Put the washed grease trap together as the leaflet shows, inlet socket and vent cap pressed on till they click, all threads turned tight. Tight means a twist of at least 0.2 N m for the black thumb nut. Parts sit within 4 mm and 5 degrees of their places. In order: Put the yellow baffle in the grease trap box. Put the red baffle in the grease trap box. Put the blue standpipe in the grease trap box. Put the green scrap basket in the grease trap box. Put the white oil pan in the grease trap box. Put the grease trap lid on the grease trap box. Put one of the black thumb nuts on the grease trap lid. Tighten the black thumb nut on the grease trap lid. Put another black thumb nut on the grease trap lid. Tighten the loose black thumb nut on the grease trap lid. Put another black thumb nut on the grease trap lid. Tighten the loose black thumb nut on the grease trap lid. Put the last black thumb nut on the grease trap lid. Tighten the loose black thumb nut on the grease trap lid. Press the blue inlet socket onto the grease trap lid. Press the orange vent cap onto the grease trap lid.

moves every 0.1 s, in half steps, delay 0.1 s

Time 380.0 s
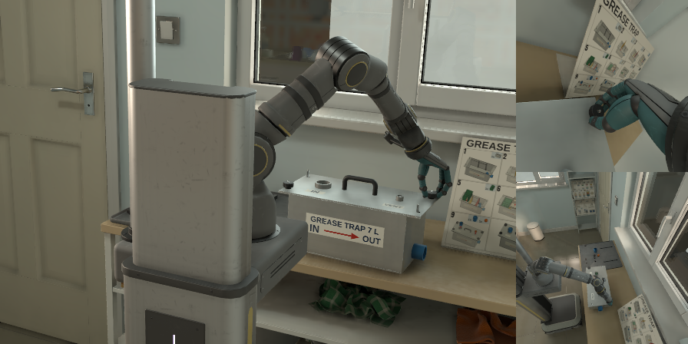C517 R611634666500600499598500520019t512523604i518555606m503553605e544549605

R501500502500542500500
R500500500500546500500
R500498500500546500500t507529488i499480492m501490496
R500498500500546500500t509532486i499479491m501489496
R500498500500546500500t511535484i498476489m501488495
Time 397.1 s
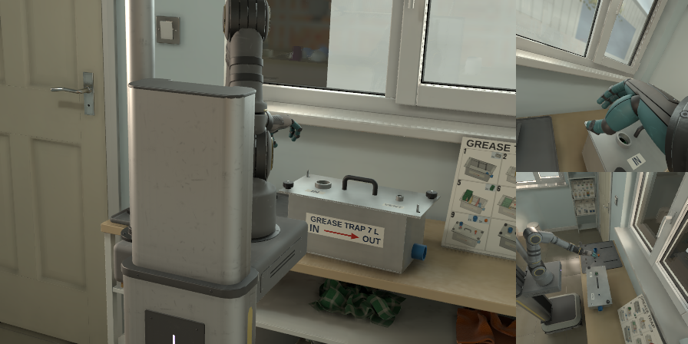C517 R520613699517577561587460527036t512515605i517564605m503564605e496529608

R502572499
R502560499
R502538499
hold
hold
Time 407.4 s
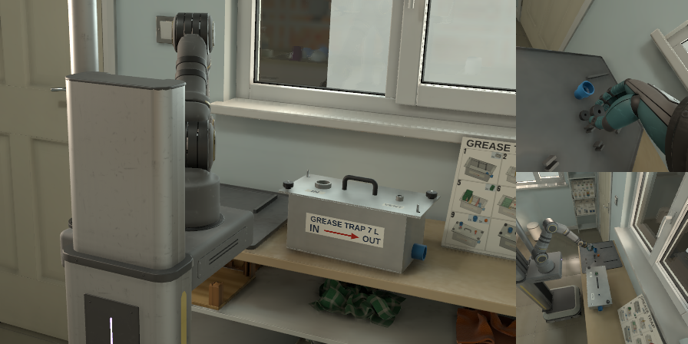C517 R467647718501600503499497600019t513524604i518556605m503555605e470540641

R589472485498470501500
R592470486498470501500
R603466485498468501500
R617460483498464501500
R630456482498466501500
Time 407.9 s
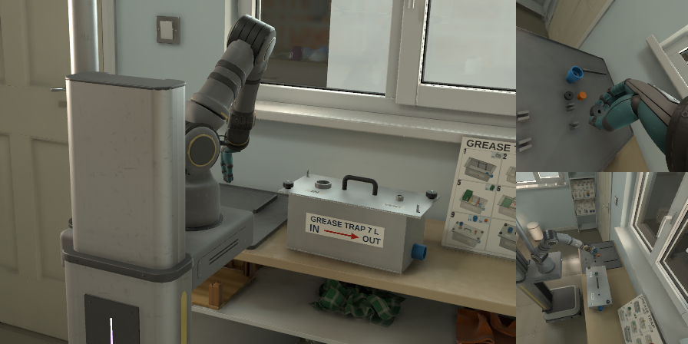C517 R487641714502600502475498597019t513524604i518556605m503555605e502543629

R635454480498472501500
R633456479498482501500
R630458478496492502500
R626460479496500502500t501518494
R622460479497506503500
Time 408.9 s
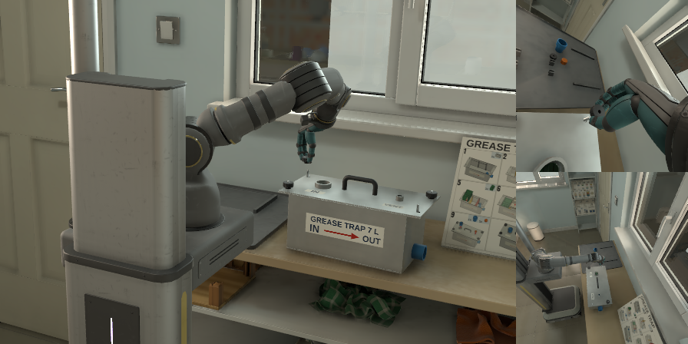C517 R538624705500600500460500592019t512524604i518556605m503555605e526562609

hold
hold
R502498499
hold
hold
hold
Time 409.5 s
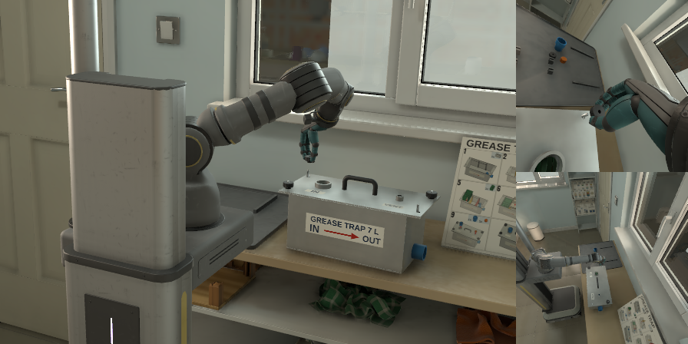C517 R539623704500600500460500592019t512524604i518556605m503555605e526562609

hold
hold
R498500501
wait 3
R498512501
R496524502
R495528502
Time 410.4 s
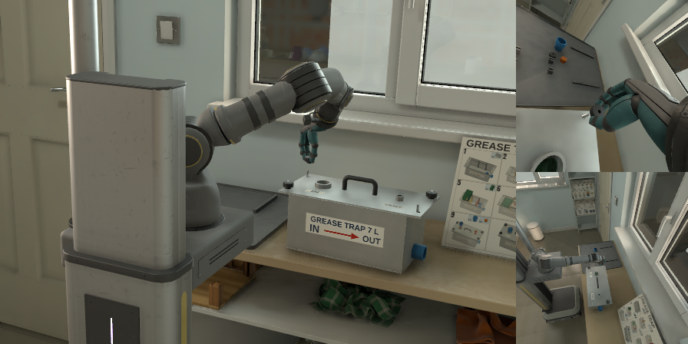C517 R538625704500600500460500592019t512524604i518556605m503555605e526562609

R497524503
R499518503
R500516500
hold
R500506500
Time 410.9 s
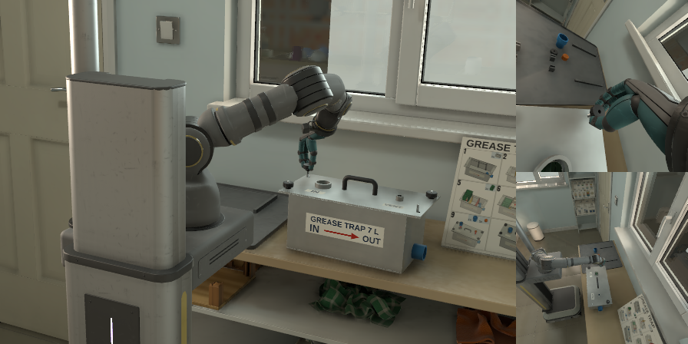C517 R538629705500600500460500592019t512524604i518556605m503555605e527564610

hold
hold
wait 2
R501506502
R503506503
R505504502
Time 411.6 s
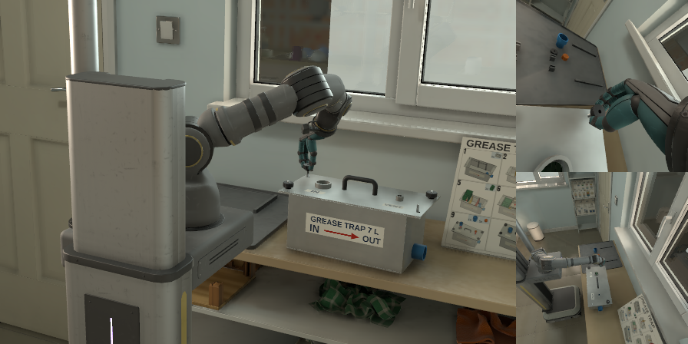C517 R538629705500600500460500592019t512524604i518555605m503555605e527564610

R506504504
hold
hold
hold
R501504502
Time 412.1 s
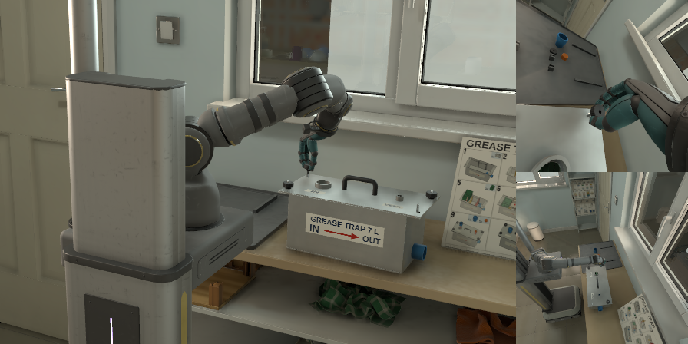C517 R538630705500600500460500592019t512524604i518556605m503555605e528565611

R499504503
hold
R498498501
R497498499
R497498497
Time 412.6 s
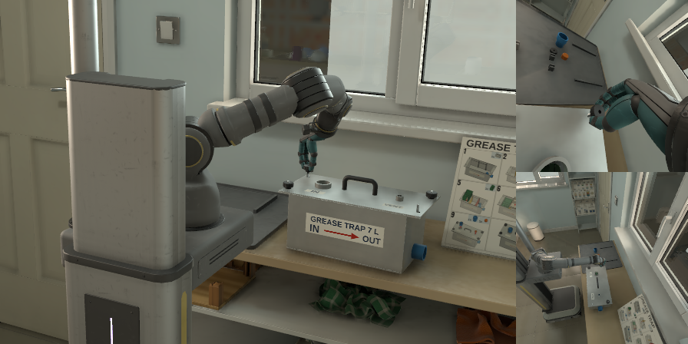C517 R538630706500600500460500592019t512524604i518556605m503556605e528565611

hold
R498500496
R500500496
R502500495
R505500496
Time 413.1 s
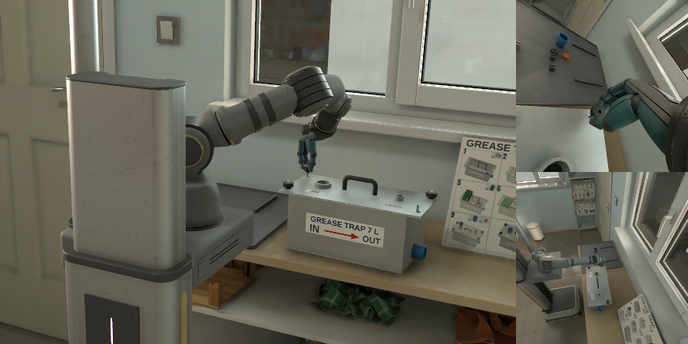C517 R538630705500600500460500592019t512524604i518556605m503556605e527564610

R505500498
R505500498
R506500499t503516495m501492497
hold
R505500502
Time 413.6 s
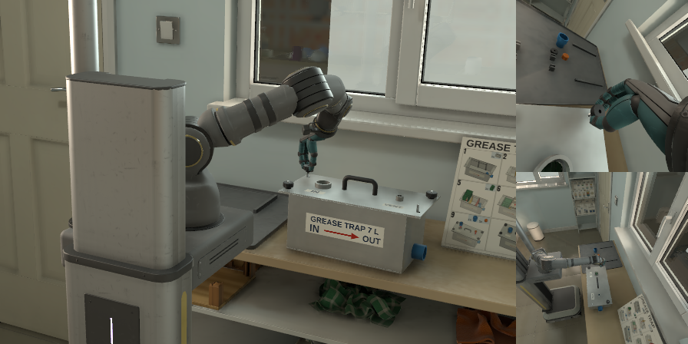C517 R538630705500600500460500592019t512525604i518556605m503556605e528565610

R503500503
R501500502
R499500498
hold
hold
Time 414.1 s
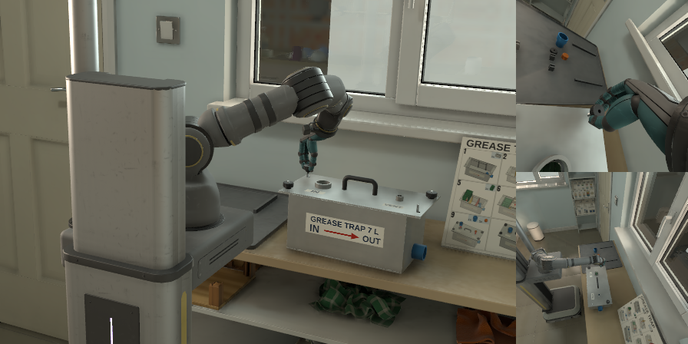C517 R538630705500600500460500592019t513524604i518556605m503556605e528565610

hold
R500502500t500517495m500494498
hold
hold
R500502500
hold
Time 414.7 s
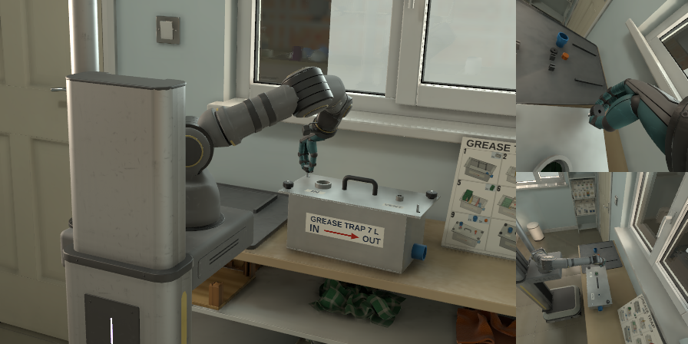C517 R538631705500600500460500592019t512524604i518556605m503556605e528565610

R500502500
hold
hold
R502506499
R503510501
R503514501
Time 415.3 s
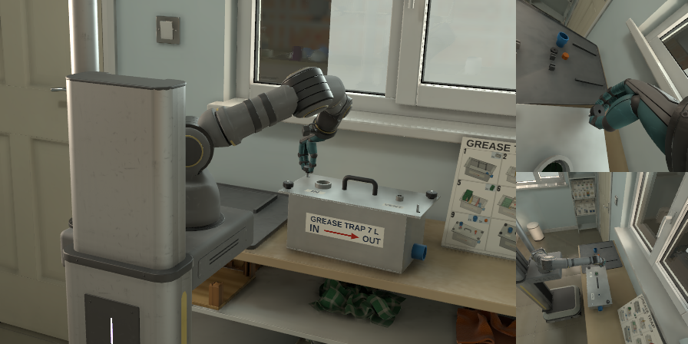C517 R538631705500600500460500592019t512524604i518556605m503556605e528565610

R503512501
R503510501
hold
hold
R503502501500540500500t500513496i499491497m501495498
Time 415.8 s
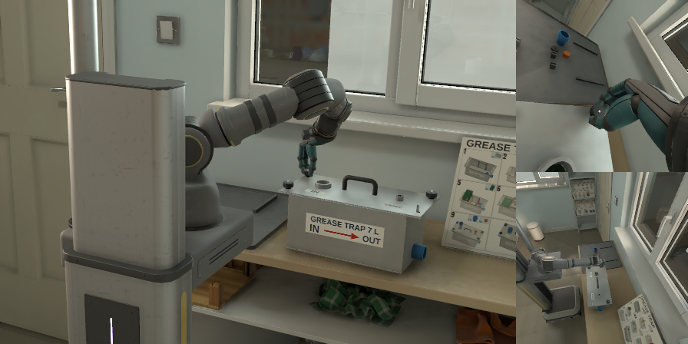C517 R538633705500600500460500592019t513524604i518556605m503555605e528566611

R503504501500578500500t500504499i500497499m500498499
R501504502498606501500t500501500i500500501m499500500
R502506499498610501500t500501500i500500501m499500500
R502504499500606500500i500499500
R504498498501598497500m501499500e358422589
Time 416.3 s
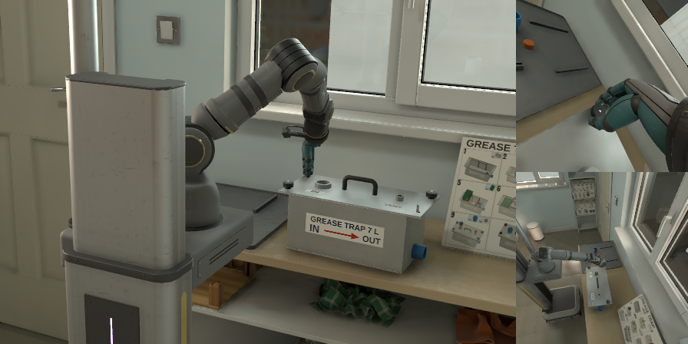C517 R538634705499600498512502599022t512522605i518558606m502556605e516549615

R504494498501594497500e365452586
R504492500501592497500e383476576
R504492500501596497500t501502500m500498500e400492566
R504492500501602497500t501503499i499498499
R503494501501608497500i499497499
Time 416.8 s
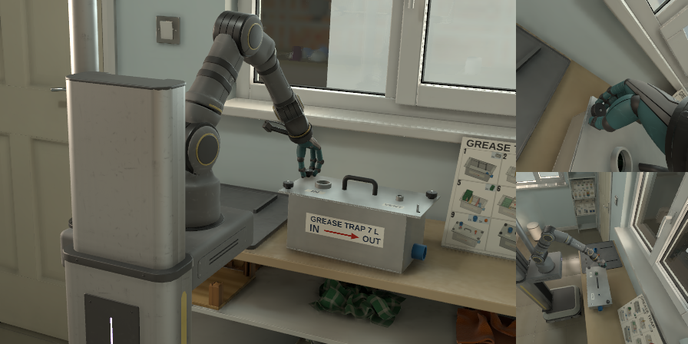C517 R538634705498600499575502566022t512522605i519558606m503556605e490538633

R501496502498612496500i499497499
R501498502498604496500t502505499
R499498503499570498500
R501498502499534498500t503507499
hold
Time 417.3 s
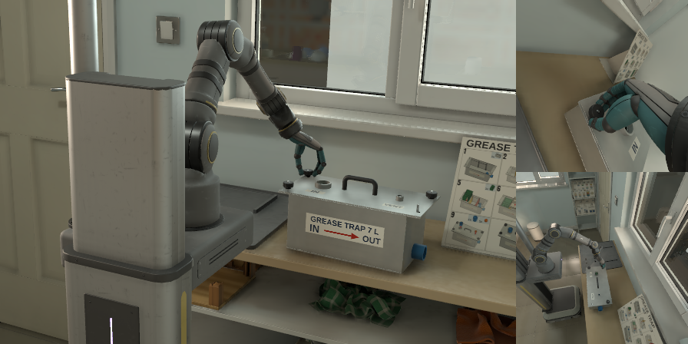C517 R538634705500600500600500495022t511521605i517556605m503555605e482544645

Rt504508499
Ri500498500
Rt504509499
Rt504509498
Rt504506498i500501500m500504500
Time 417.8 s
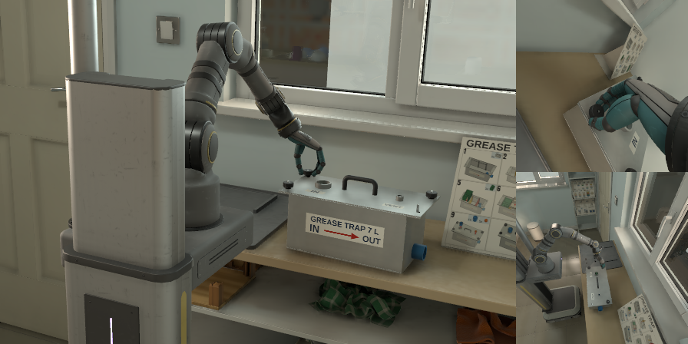C517 R538634705501600500600499490022t511521605i517556605m503555605e481545646

Rt505504498i500504500m500505500
Rt505503498i500504500
R501498502
R501496502499492503500i501500500
R501496502499458503500t502503499i500499500
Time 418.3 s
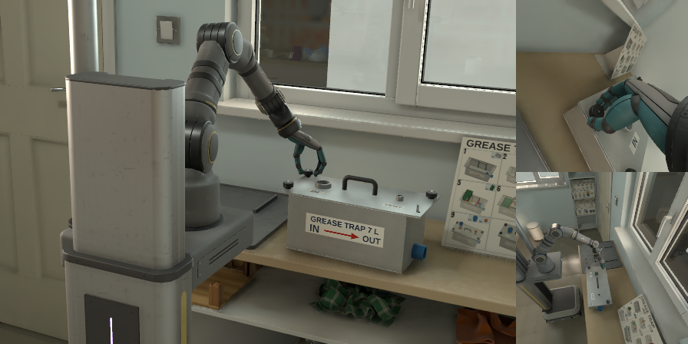C517 R538634706501600500600499490027t514520604i518560605m503560605e481545646

R502498499500422500500t500503500i500499500
R501498497500396500500t499502500
R501500497500390500500t498502500
R501502497499392503500t497501500
R501502497501398502500t496500500
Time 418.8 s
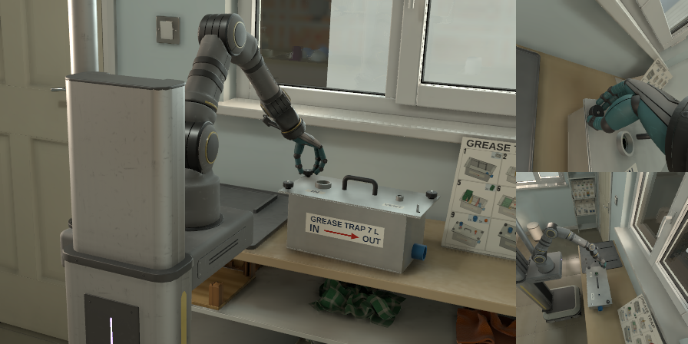C517 R538633706500600500590500544026t516521604i518559605m503560605e484539638

R502500499500402500500
R502500499502406499500t497500500e624526415
R503498501503404501500t499499500
R501496502503398503500t500498501
R503490503503392503500e635618414
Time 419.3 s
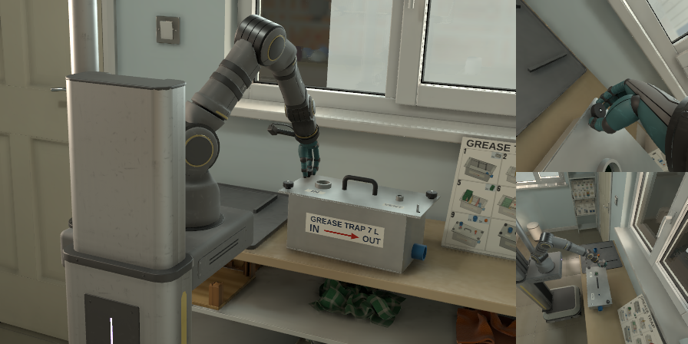C517 R538635705500600498536502593026t512521604i518560605m503560605e506542622

R505488502505388502500t501498500
R505492502503402503500t500503500i500496500m500496500
R504496500503436503500t501509498i500495499m501497499
R502498499501486502500t500501500i500499500m500499500
R500498500500542500500t500506499i500496499m500498500
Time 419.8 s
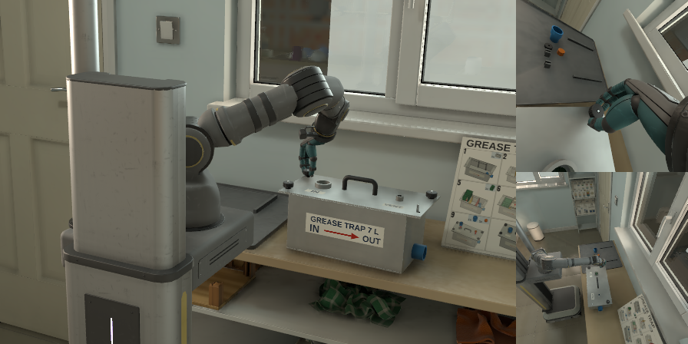C517 R538633706500600499463501593023t513522604i518557605m503557605e528566611

R498500501500584500500t501516496i499488497m500495499
R497502499500604500500t503527490i499481494m500491497
R497502499500608500500t504525490i499483494
R500500500500604500500t505522492i499485495e359398586
R500498500502600499500t505516495i499488497m501496499e357428592
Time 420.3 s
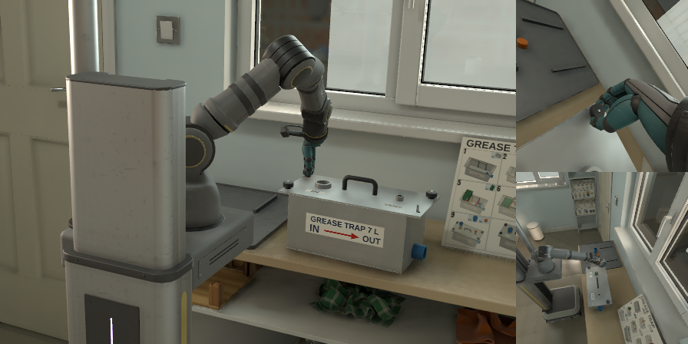C517 R538634705500600499517501599018t510524604i518556605m503554604e515548616

R501496502502596499500t505513497i500490498m501497500
R501496502502596499500t504510498i500492498m501499500e382482578
R501496502499600498500t503507499i500493499
R502496504498608496500t503505499i499495499m500499500
R502496504498612496500t503504499i499496499m499500500
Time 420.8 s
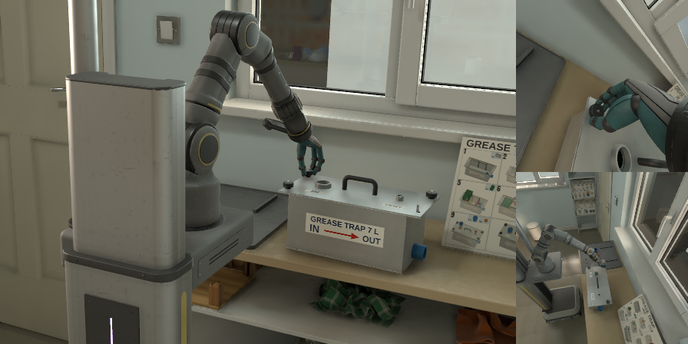C517 R538633705498600500580501560020t512523604i518557605m504555605e488538634

R501498502498612496500t503504499i499497499m500501500
R501498502499588498500t501503500i500499500
R501498502499550498500t500501500i501501500m501500500
R500500500499496498500i501501500m500501500
R500500500497444499500t500499500i500502500m500501500
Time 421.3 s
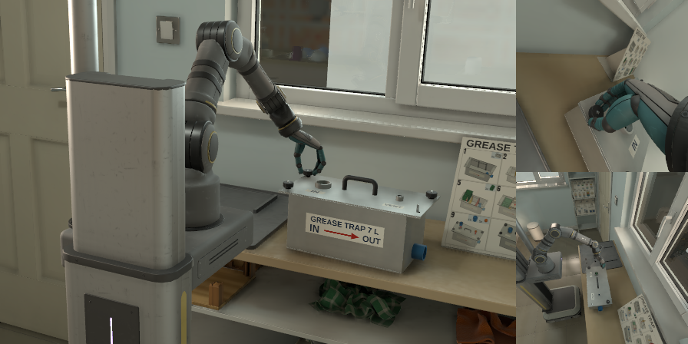C517 R538633706500600501600500493023t512520605i518556606m504556605e481545645

R502500499498408501500t500499500i500503500m500502500
R502500499500392500500t500497500i500504500m500503500
R501500497501390502500m500503500
R499502498500394500500i500502500
R501502497500400500500
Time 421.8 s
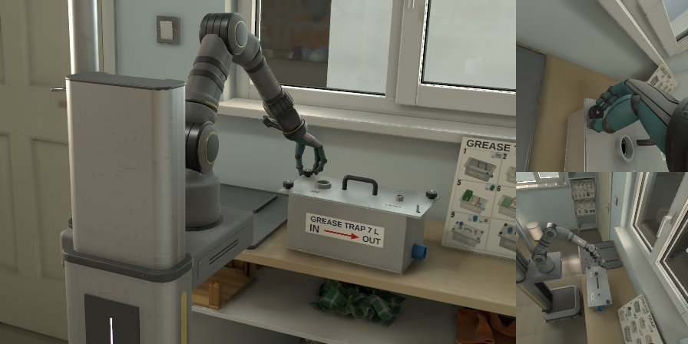C517 R538633706499600499586501551029t512518605i518561605m504559605e485539637

R502502499500406500500t501500500m500501500e618516420
R503498501501408502500i500499500
R502496504503402503500t501501500e643570404
R502492504503396503500
R503490503505390502500
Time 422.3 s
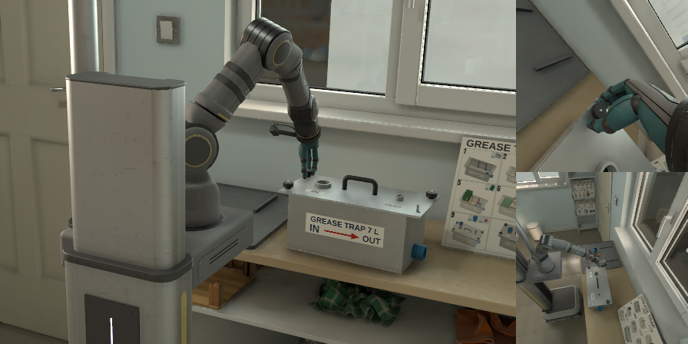C517 R538634705500600497528503596030t513518605i518561605m504560605e510544620

R504490500503390503500t500503500i500498500m500498500
R505494498503418503500t500504499m500499500
R502498499t501515496i499491498m500496499
R500500500501516502500t500503500i500497500m500497500
R498500501500566500500t500510498i499492498m500497499
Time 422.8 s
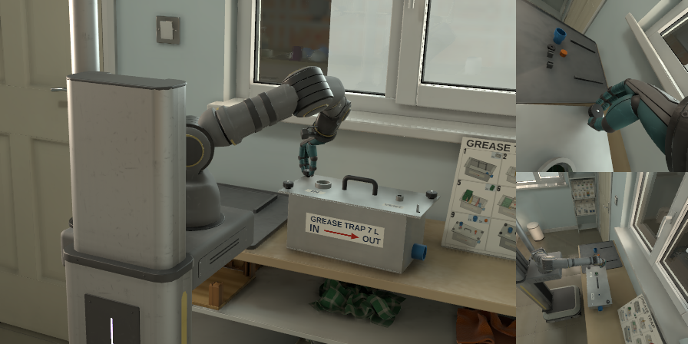C517 R538633706500600500462500592023t513523604i518558605m504559605e528565611

R498502501500598500500t502523492i499484495m500494498
R497504499500608500500t504529488i499481493m500492497
R500502500500604500500t505524491i499484495m500494498e371394574
R500500500500598500500t506522492i499485495e363420587
R501498502500594500500t506518494i499487496m500495499e366448588
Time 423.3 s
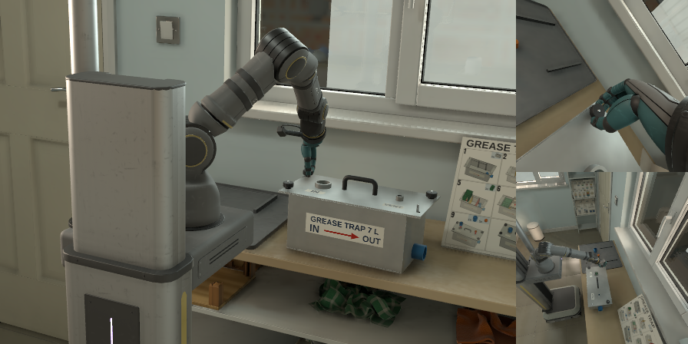C517 R538634705500600499525501597018t510525604i518556605m503555604e511545618

R501498502500596500500t506515495i500489497m500497499e375470584
R503498501501598497500t505512497i500491498m500498500
R503496501500604496500t504510498i500493499m501499500
R502496504498608496500t504508498i499494499
R502498504498612496500t503507499i499495499m501500500
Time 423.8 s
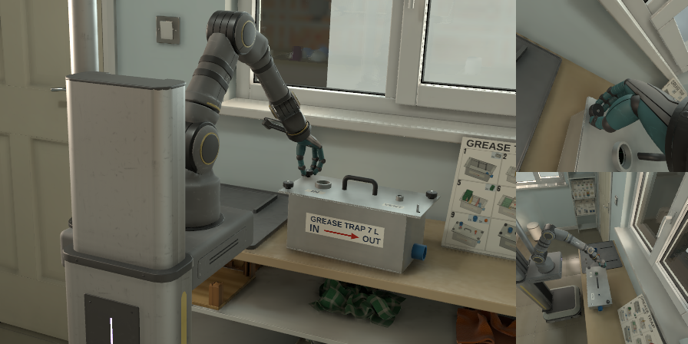C517 R538633705498600500584501554020t512524604i518557605m503555605e486538636

R502498504499606498500t503506499i499496499
R501500502499574498500t503505499i500498499m499501500
R501500502497538499500t503504499
Rt502504499i500499499m500501500
Rt503506499i500497500
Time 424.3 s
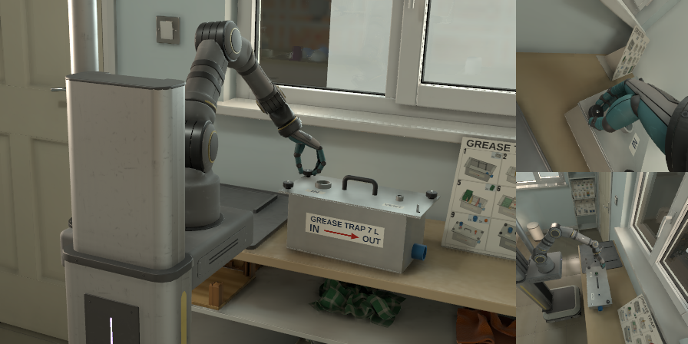C517 R538633706499600501600501491022t512522605i518557605m503556605e481545646

Rt503511498i500495499m500498500
Rt504515496i500491498m500496499
Rt504515496
Rt503510497i499494498m500498499
Rt501503500i500498500m500500499
R503500501500492500500t500499500i500501500m500501500
R503500501500460500500t500499500i500502500m500502500
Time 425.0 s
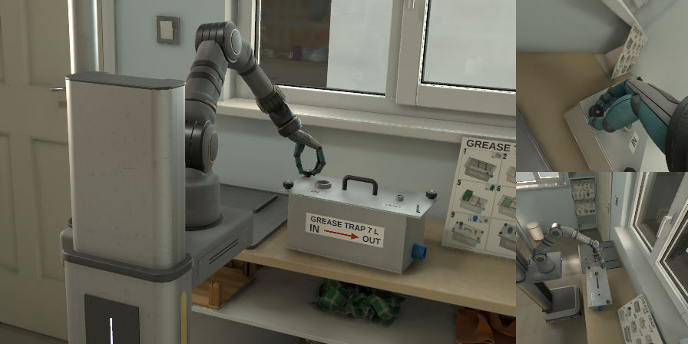C517 R538633706500600500600500490022t512522605i518557605m503556604e481545646

R502500499500424500500t500498500i500502500m500503501
R501500497500400500500t501498500i500503500m500503501
R501500497500392500500t500498500m500502500
R499500498501394502500
R499500498501400502500m500501500
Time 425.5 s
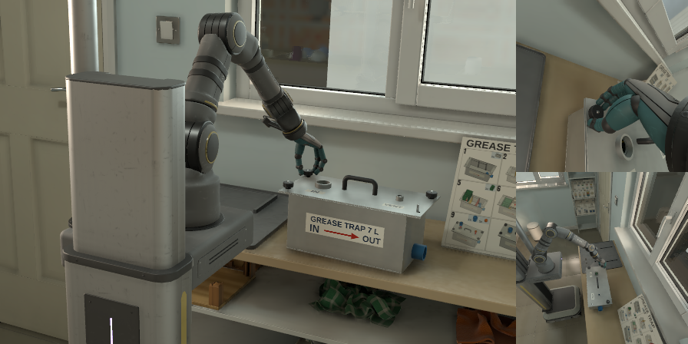C517 R538633706500600499587500550028t512519605i518560605m503559605e483539639

R502500499500406500500
R502500499500408500500e621524418
R501500502501406502500t501500500m500501500
R501496502503400503500
R503492503503394503500
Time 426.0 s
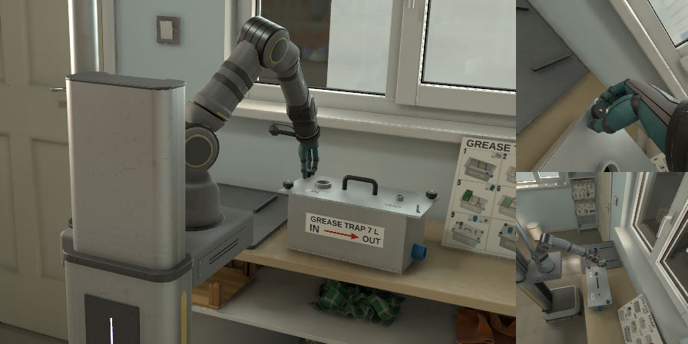C517 R538635705500600497531502595029t512518605i518560605m503560605e505541623

R505488502505390502500
R504492500503396503500t500505500i500496500m500497500
R504496498503430503500t500506499i500497500m500499500
R502500499502474504500t501518495i499489497m500495498
R500500500501532502500t500502500i500499500m500499500
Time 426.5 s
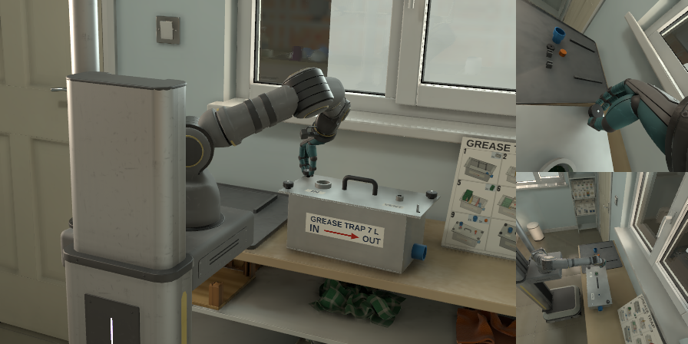C517 R538633706500600500462500593024t513522605i518558605m503559605e528565611

R498500501498576501500t500510497i500492498m500497499
R498502501498602501500t502521493i500485496m500495499
R498504501500608500500t504528488i499481493m500492497
R500502500502604499500t505525490i499483494m500494498
R500498500501598497500t506522492i498485495e355420592
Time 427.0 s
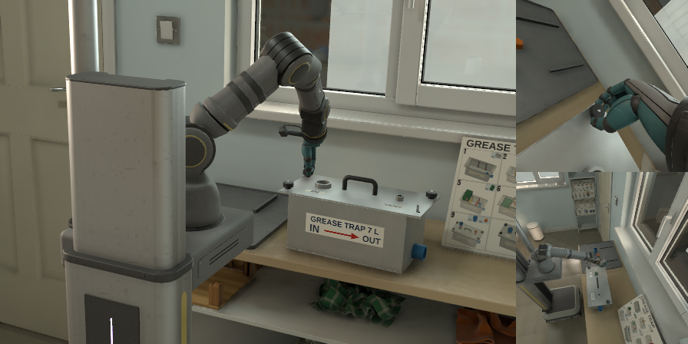C517 R538634705499600499521501598018t510525604i519556605m503555604e516549615

R501498502500594500500t507519494i498487496m501496499
R501498502500596500500t507516495i498488497m501497500e379478582
R503496501499600498500t506512497i499491498m500499500
R503496503500606496500t505510498i500492498m500499500
R503498503498610496500t503507498i500493498m501500500
